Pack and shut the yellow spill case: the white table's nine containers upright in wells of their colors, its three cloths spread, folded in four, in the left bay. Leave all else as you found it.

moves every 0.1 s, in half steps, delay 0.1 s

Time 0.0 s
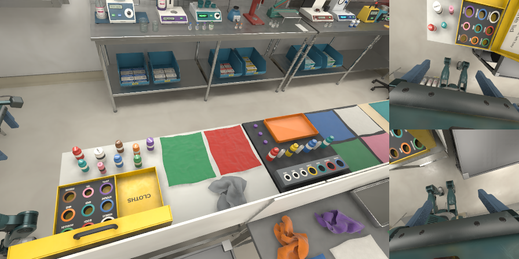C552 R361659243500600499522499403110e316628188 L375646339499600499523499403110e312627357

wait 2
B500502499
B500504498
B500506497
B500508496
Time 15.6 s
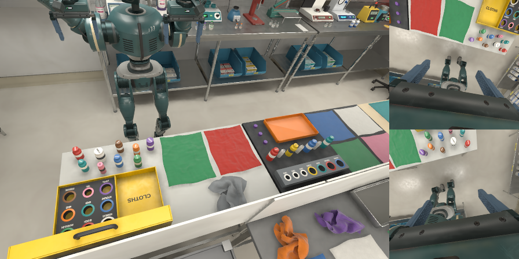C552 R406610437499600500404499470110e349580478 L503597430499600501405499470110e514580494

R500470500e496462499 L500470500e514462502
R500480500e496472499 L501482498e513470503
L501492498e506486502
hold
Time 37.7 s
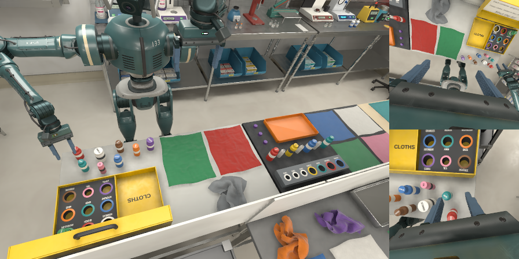C552 R388706365524590464417499444052e326626433 L514590379499600501404499470110e527572443

R485526561500486500500
R487548549
R494550529
R499540510
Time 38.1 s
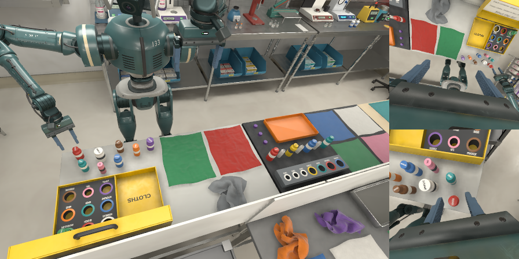C552 R385710378528590466423499436052e326617439 L514590379499600500404499470110e527572443

R500522500
hold
hold
hold
R502508501
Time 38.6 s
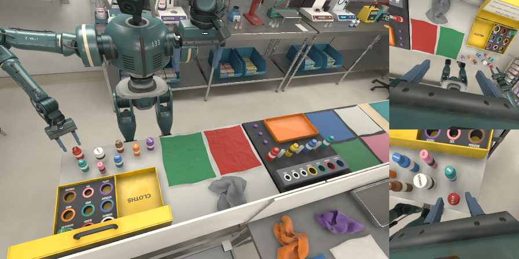C552 R384717380528590466423500436052e325620437 L514590379499600500404499470110e527572443

R503518503
R504528501
R504534501500502500500
R506528502
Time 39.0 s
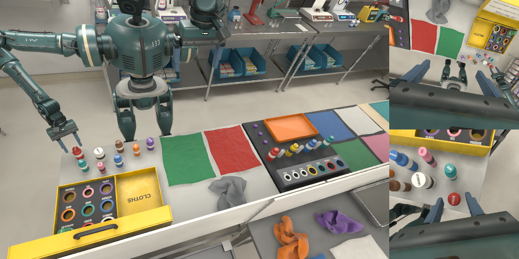C552 R385721380528590467423500436052e325623436 L514590379499600500404499470110e527572443

R503518503
R500508500
R500504500
hold
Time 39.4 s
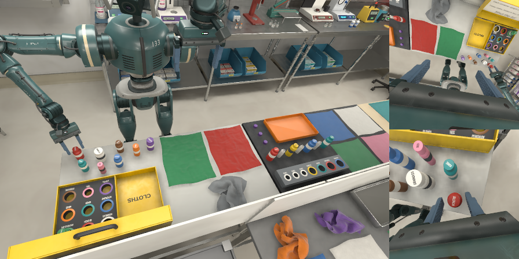C552 R386725381528590466423500436052e326626434 L514590379499600500404499470110e527572443

R500500500500500500495
hold
hold
R500500500500500500495
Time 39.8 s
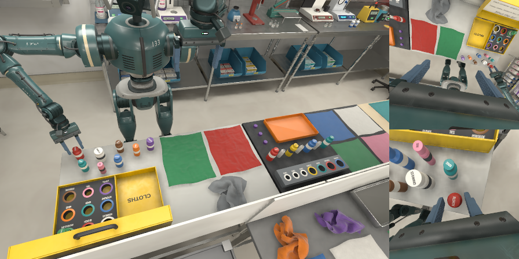C552 R386725381527590466423500436047e326627434 L514590379499600500404499470110e527572443

hold
R500500500500500500495
hold
R500500500500500500495
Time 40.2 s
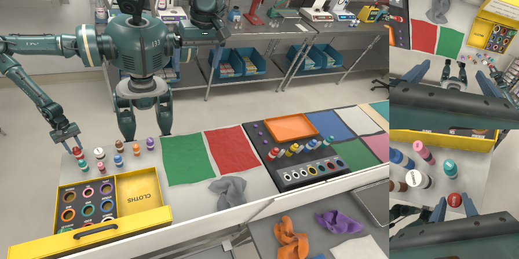C552 R386725381527590466423500436037e326627434 L514590379499600500404499470110e527572443

hold
R500500500500500500495
hold
R500500500500500500495
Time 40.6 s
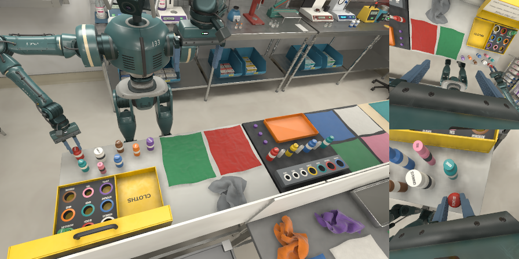C552 R386725381528590466423500436027e326627434 L514590379499600500404499470110e527572443

hold
R500500500500500500495
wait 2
R500480500
R500458500
